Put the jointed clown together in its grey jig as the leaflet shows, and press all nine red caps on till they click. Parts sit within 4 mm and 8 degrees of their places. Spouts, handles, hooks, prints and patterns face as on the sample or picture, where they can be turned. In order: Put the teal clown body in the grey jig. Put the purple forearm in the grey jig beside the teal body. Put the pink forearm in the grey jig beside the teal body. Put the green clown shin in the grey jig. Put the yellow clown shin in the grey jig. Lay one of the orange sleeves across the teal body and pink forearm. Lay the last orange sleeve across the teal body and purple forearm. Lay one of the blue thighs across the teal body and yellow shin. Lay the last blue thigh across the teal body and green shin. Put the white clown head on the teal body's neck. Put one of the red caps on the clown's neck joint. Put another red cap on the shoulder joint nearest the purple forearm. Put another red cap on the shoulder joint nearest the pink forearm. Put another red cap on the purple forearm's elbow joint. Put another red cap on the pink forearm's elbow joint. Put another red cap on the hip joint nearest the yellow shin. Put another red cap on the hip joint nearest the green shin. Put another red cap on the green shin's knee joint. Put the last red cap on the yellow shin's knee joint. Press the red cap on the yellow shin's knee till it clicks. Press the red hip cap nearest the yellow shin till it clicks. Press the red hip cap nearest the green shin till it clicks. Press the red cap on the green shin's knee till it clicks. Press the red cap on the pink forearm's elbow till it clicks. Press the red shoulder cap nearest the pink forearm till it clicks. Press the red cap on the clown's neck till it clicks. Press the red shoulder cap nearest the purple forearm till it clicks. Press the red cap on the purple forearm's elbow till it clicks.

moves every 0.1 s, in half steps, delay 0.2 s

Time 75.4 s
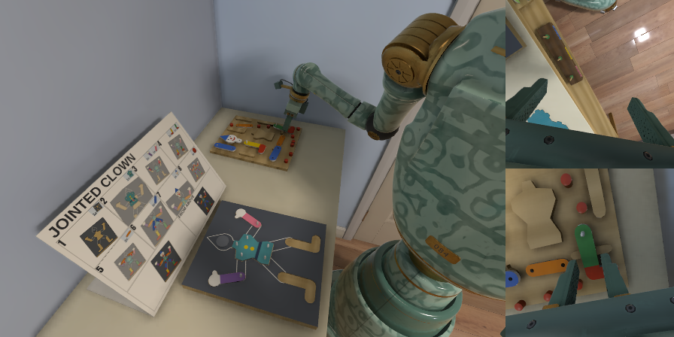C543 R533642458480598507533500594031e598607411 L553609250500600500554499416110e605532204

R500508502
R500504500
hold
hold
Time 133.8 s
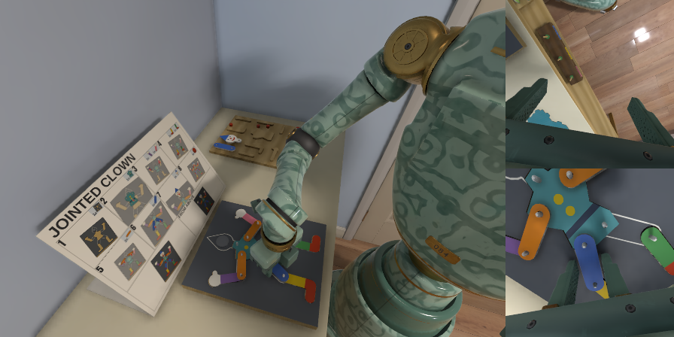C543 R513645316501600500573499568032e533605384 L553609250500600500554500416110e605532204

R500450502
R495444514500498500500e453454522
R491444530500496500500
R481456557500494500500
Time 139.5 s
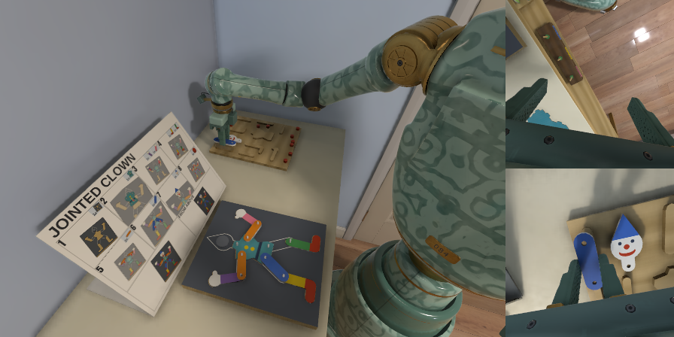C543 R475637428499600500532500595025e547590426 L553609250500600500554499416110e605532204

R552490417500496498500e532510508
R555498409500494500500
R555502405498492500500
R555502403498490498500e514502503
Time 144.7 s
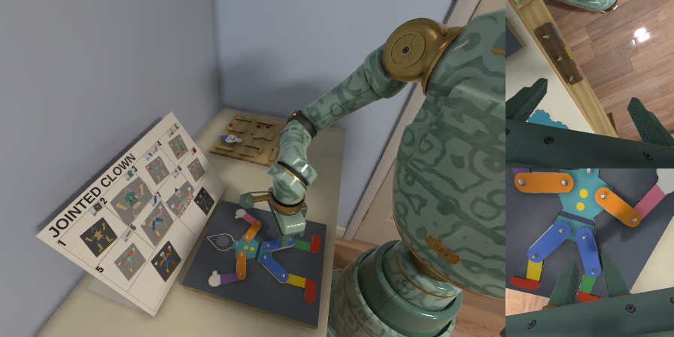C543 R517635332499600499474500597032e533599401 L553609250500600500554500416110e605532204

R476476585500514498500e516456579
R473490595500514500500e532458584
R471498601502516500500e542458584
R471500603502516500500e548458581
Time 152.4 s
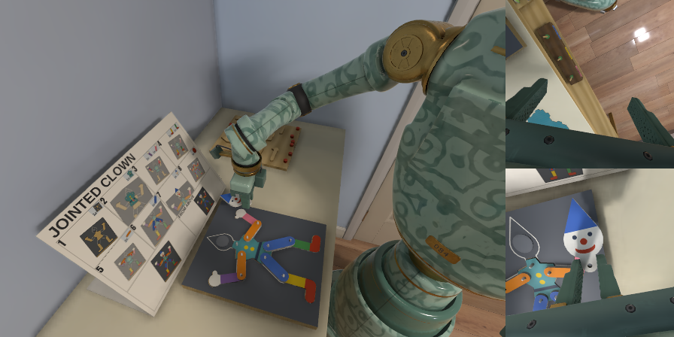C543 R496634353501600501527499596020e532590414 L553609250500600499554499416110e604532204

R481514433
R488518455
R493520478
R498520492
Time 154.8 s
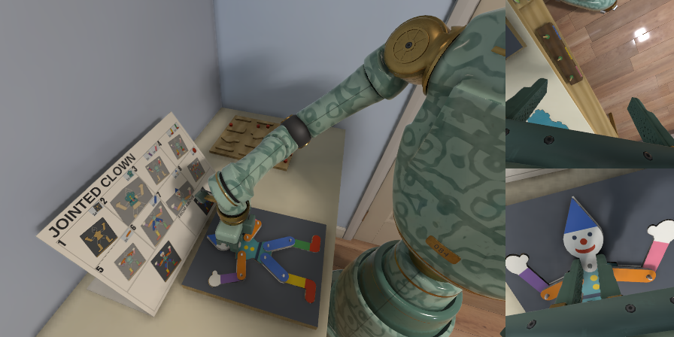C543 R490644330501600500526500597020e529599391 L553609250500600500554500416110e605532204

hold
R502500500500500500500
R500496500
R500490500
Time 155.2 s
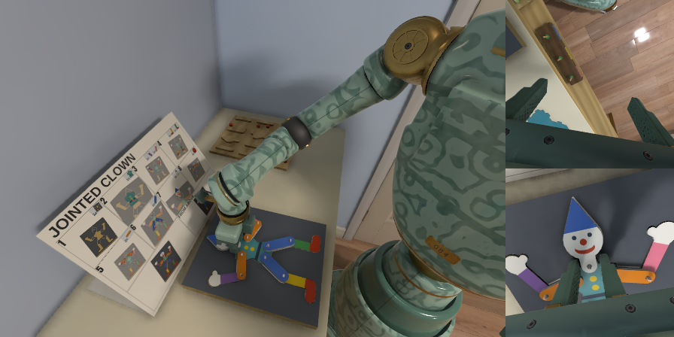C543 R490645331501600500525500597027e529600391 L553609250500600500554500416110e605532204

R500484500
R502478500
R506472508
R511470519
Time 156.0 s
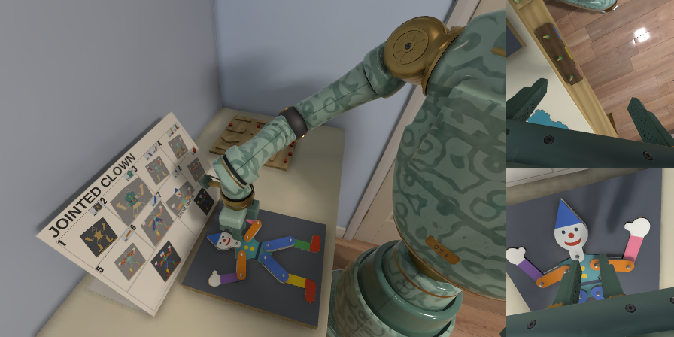C543 R493637336501600500526500596023e527596397 L553609250500600500554500416110e605532204

R547498598e551470599
R547500600e557462597
R547500600500502498500e563458591
R547500600e574456584
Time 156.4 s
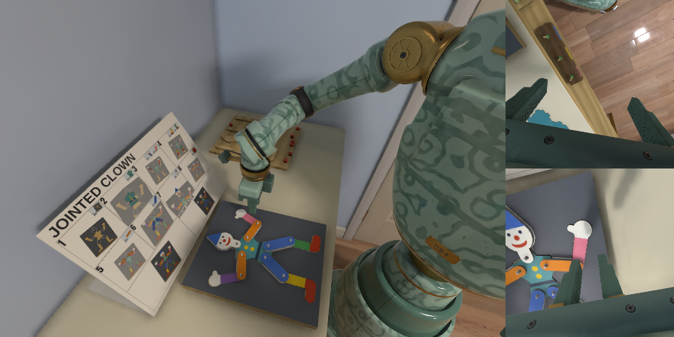C543 R503636356500600499527501596023e536591417 L553609250500600500554500416110e605532204

R547502598502502500500e586464572
R547502598502502500500e601478557
R549502601e616488542
R547500602502502500500e625494528
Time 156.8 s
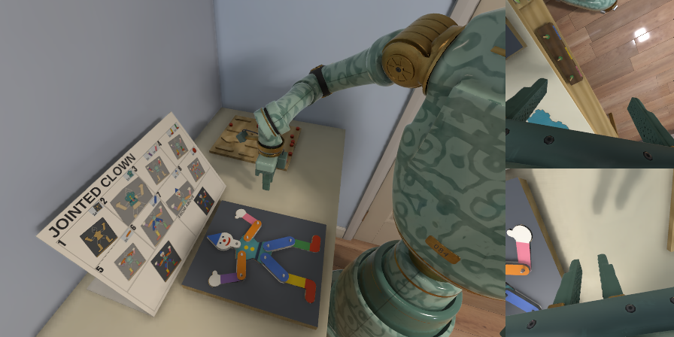C543 R512636377500600499529501596023e552583434 L553609250500600500554500416110e605532204

R547502602502504500500e624498512
R547506601502504500500
R544512590
R536516578502502500500
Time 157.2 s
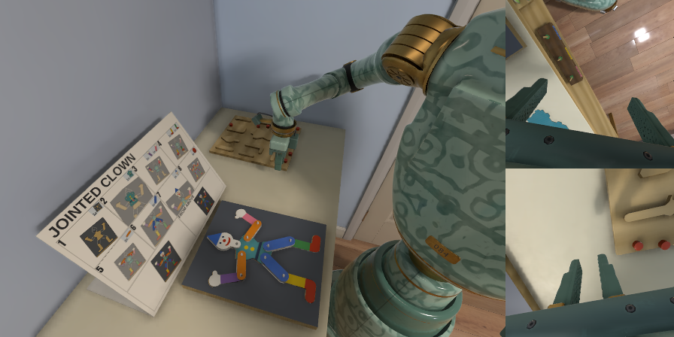C543 R522636398500600499531501595023e577582441 L553609250500600500554500416110e605532204

R525518555
R514520531
R505518512
R502512504
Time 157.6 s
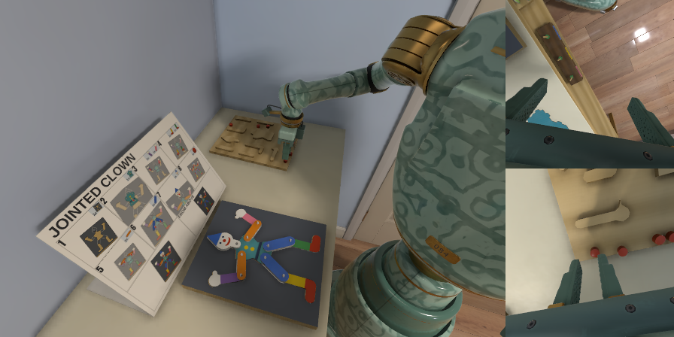C543 R529639412500600499532501595023e595581439 L553609250500600500554500416110e605532204

R502506502e504510492
hold
R500500500
hold
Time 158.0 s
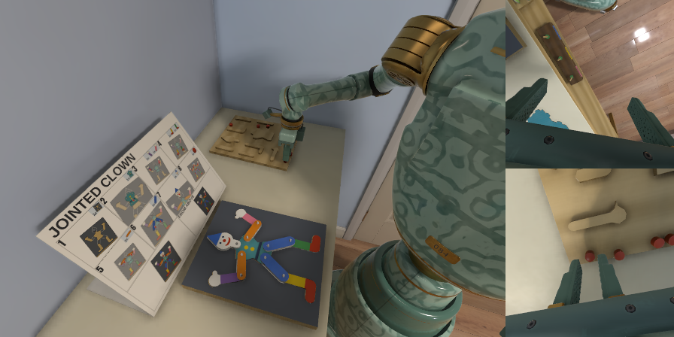C543 R529642413500600500532500595023e597583437 L553609250500600500554500416110e605532204

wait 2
R500506500
R500512502
R500516502
R500518502
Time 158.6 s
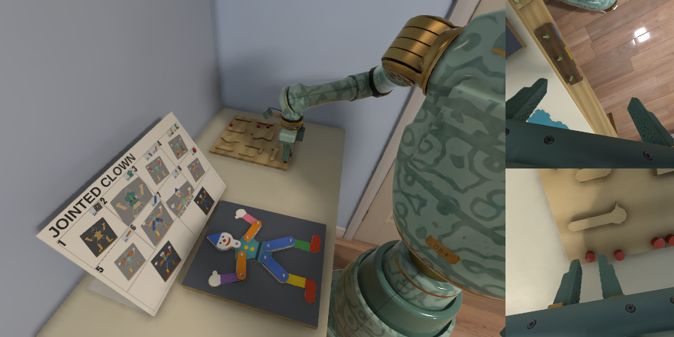C543 R529642413500600500532500595023e597584436 L553609250500600500554500416110e605532204

R500516500
R500512500
hold
hold
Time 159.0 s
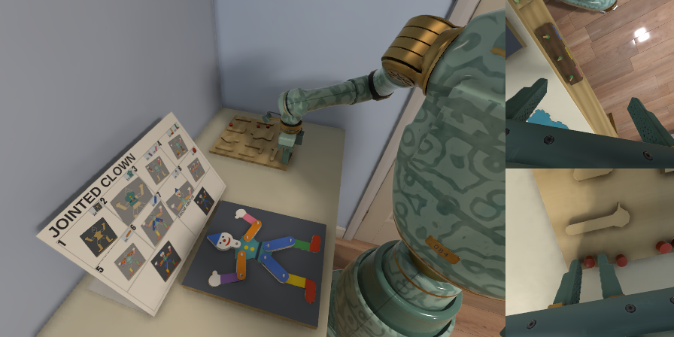C543 R529646413500600500532500595023e597586435 L553609250500600500554500416110e605532204

R500500500
R500500500500500500477
hold
hold
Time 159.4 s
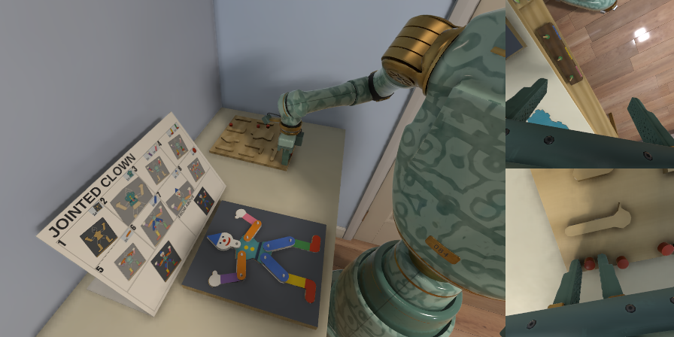C543 R529647413500600500532500595023e598586435 L553609250500600500554500416110e605532204

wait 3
R502492500
R502484500
R500476500
R498468498
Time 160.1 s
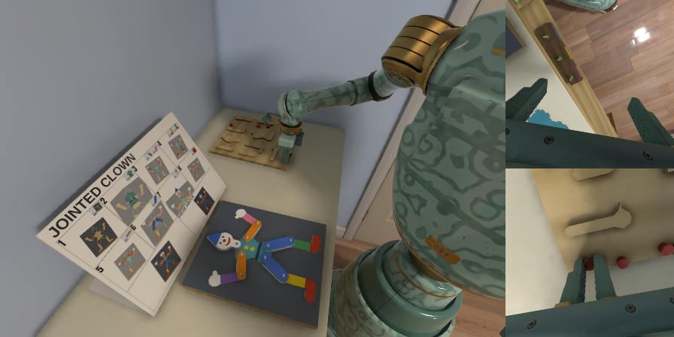C543 R529646413500600500532500595013e598586435 L553609250500600500554500416110e605532204

R495464488e485486513
R489464473
R478472451
R469482432
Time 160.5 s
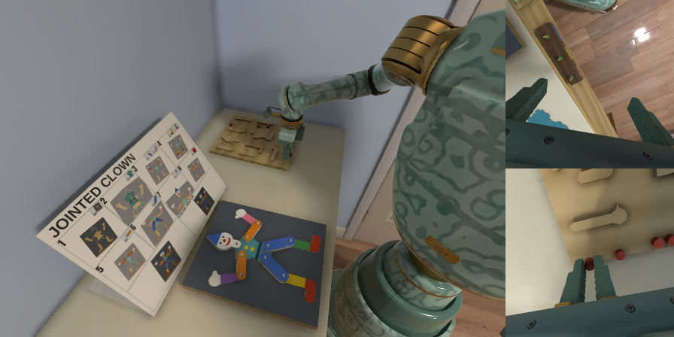C543 R529640412500600500532500595013e596583438 L553609250500600500554499416110e605532204

R462490418
R458496410e394504501
R457498406e386506488
R457498406e385502480
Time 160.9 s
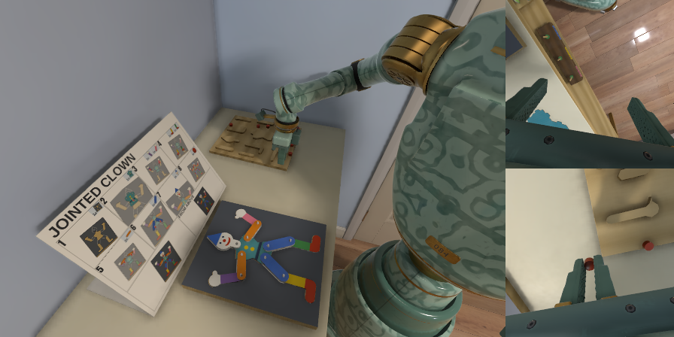C543 R522636399500600500532500595013e580581441 L553609250500600500554499416110e605532204

R457498408e387502468
R457498406e394510455
R455498408498502502500e407522441
R457498406e424536428
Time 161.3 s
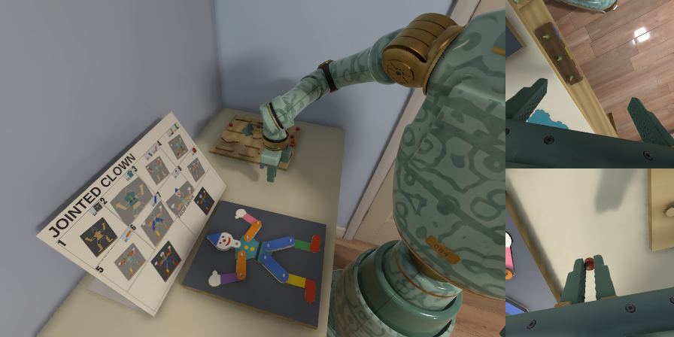C543 R513636379501600501532499595013e555581437 L553609250500600500554499416110e604532204

R457498404e434542417
R457498404e442542409
R455500404e449540403
R457500404e455534402
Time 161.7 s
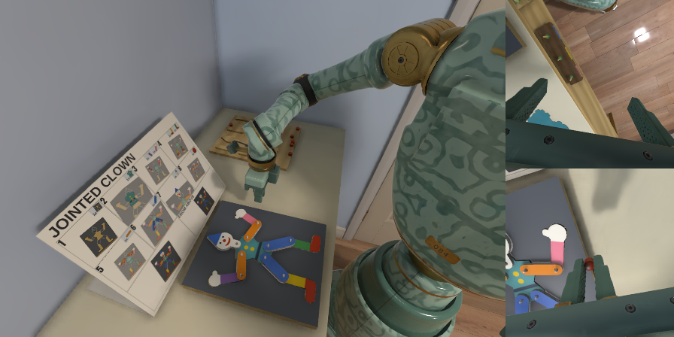C543 R504636359500600501533499595013e538587423 L553609250500600499554499416110e604532204

R461502408e463526406
R466504420e472520414
R475508441e485516435
R484510461e496512456
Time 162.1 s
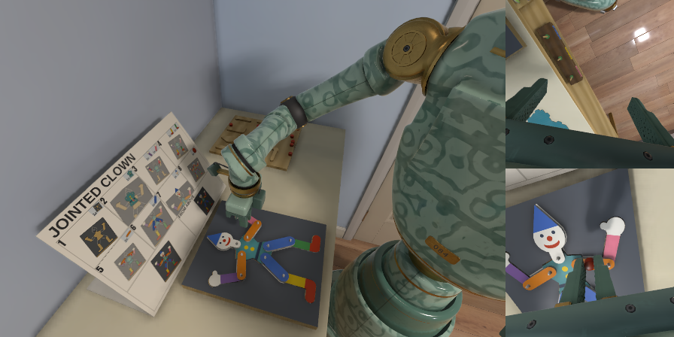C543 R495636340500600501532499595013e528594403 L553609250500600500554499416110e604532204

R493512480
R498512492
R500510498
R500506500
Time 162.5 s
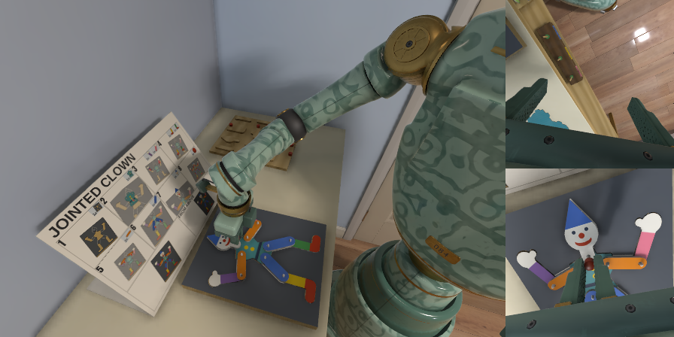C543 R491638331500600500532500595013e526596393 L553609250500600500554499416110e605532204

hold
R502500500
hold
hold
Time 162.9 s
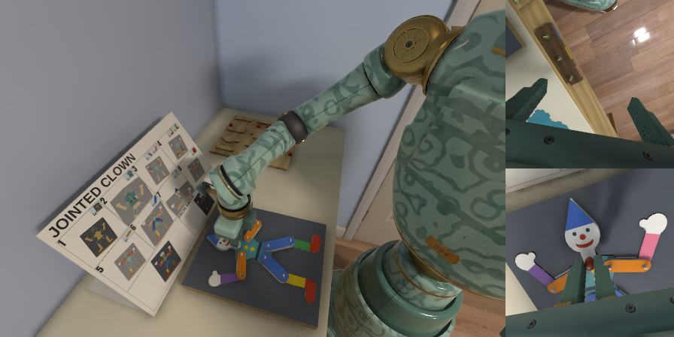C543 R491640330500600500532500595013e527597392 L553609250500600500554500416110e605532204

R502500500
R502502500
R500504500
R500506500
R500508500
R500510500
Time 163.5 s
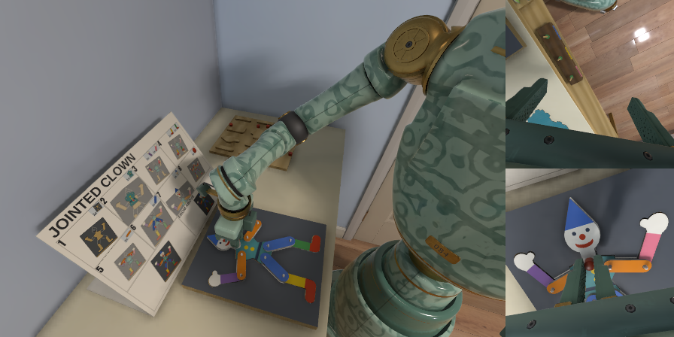C543 R491640330500600500532500595013e527597392 L553609250500600500554500416110e605532204

R502508500
hold
hold
R500500502
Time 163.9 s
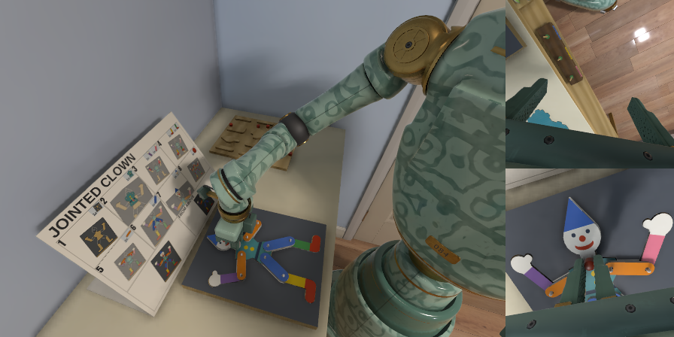C543 R491642330500600500532500595013e528598392 L553609250500600500554500416110e605532204

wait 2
R500500500500500500510
R500500500500500500506
R502498500
R502494500
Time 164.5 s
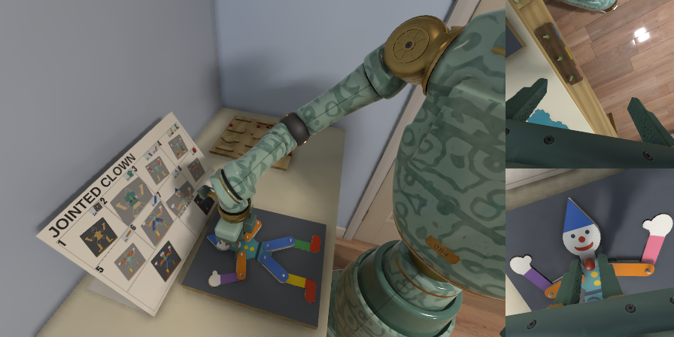C543 R491643330500600500532500595022e528598392 L553609250500600500554500416110e605532204

R502490500
R500484500
R502480504
R507476512
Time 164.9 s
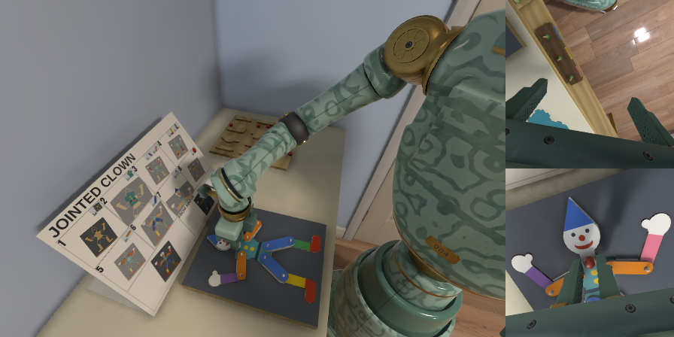C543 R491641330500600500532500595019e527598392 L553609250500600500554500416110e605532204

R513476527500500500504
R524482549e511488553
R534488572e524486573
R542494586e534478590
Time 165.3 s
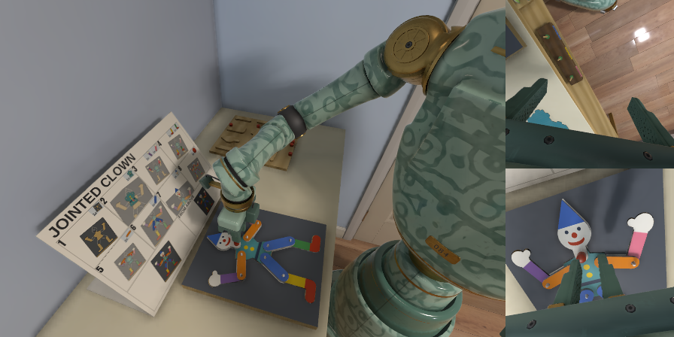C543 R493637334499600500532501595023e526595396 L553609250500600500554500416110e605532204

R545498594e541468598
R547500598e551460599
R549500601e559454597
R547498600e564448589
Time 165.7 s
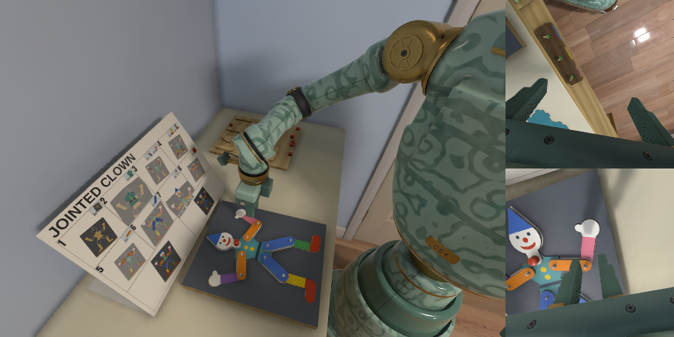C543 R501636353499600499532501595023e533591415 L553609250500600500554500416110e605532204

R547500596e572452580
R547500596502498498500e589464567
R547502598e608482551
R547500598e620494536
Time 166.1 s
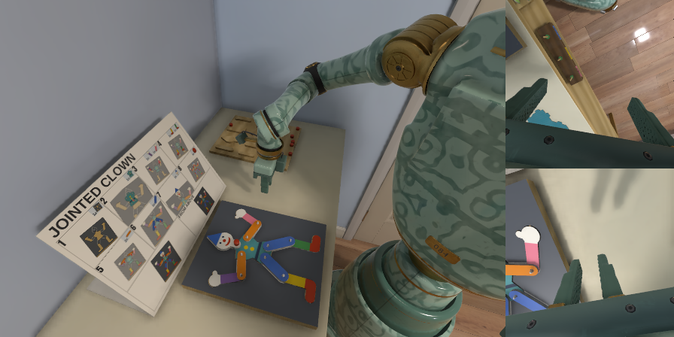C543 R511636374500600499532501595023e547581434 L553609250500600500554500416110e605532204

R547502601
R547502602
R547502602
R547504601e615496490
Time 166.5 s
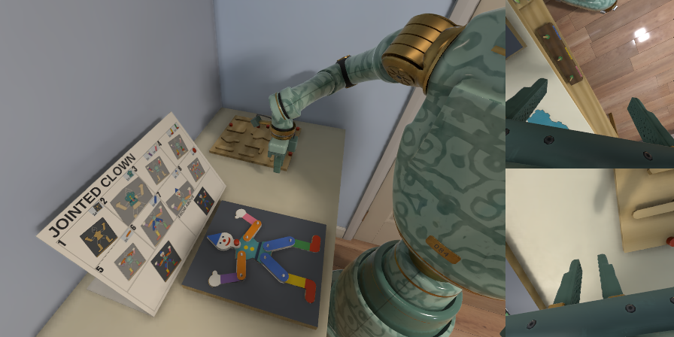C543 R521636395500600499532501595023e572579442 L553609250500600500554500416110e605532204

R545508598e608514471
R538514582e584528460
R531518564e560524465
R520520539
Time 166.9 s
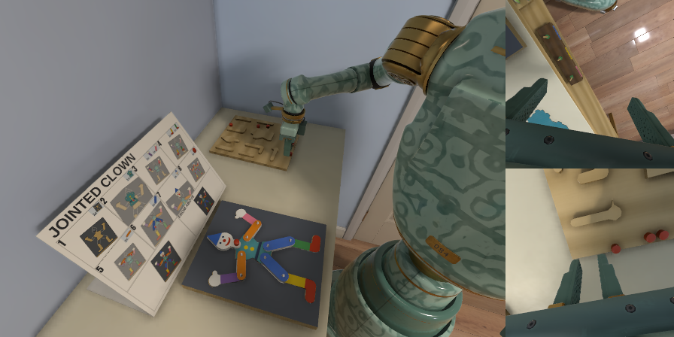C543 R531636415500600500532500595023e596579440 L553609250500600500554500416110e605532204

R511520521500500500500
R504516508
R502510502
R500506500
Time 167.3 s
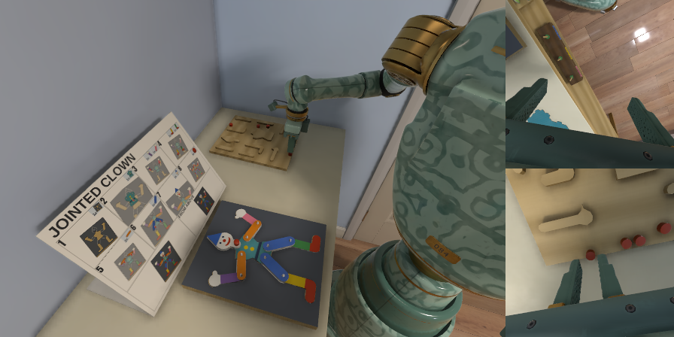C543 R534641422500600500532500595023e605583434 L553609250500600500554500416110e605532204

R500502500
hold
hold
R500506500
R500512500
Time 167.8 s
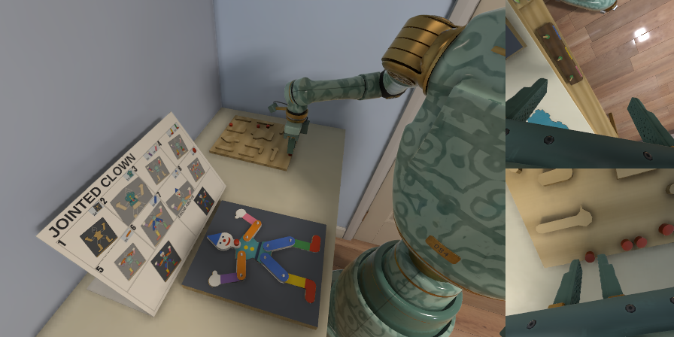C543 R534642422500600500532500595023e605583434 L553609250500600500554500416110e605532204

R500516500
R500518500
R500516500
R502510500
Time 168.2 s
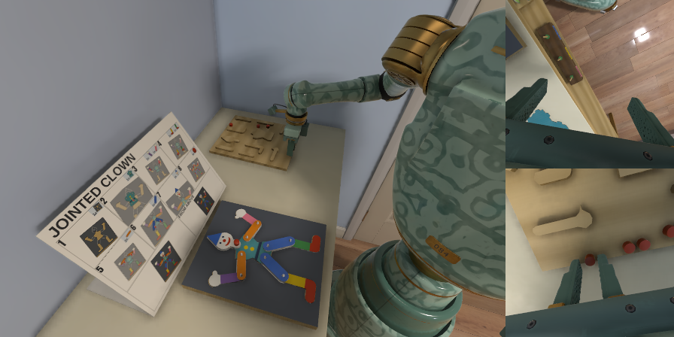C543 R534644422500600500532500595023e605585433 L553609250500600500554500416110e605532204

R502506500
hold
R500500500
R500498500500500500477
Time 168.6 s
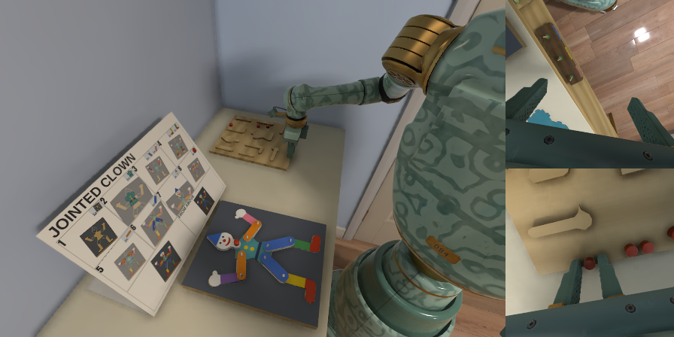C543 R534647422500600500532500595023e605586432 L553609250500600500554500416110e605532204

hold
R500500500
hold
hold
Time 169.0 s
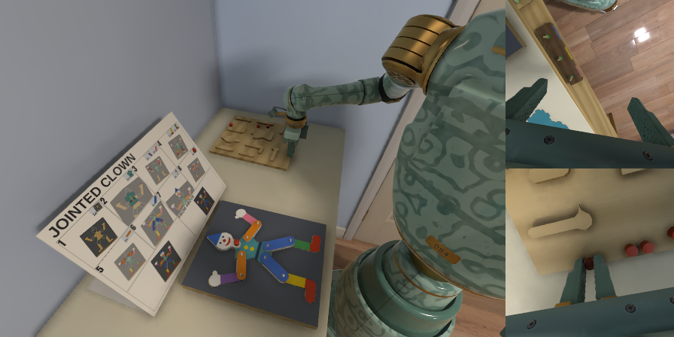C543 R534647422500600500532500595012e605586432 L553609250500600500554500416110e605532204

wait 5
R498494500
R498486500
R500474500e500490508
R500466496
R497464486
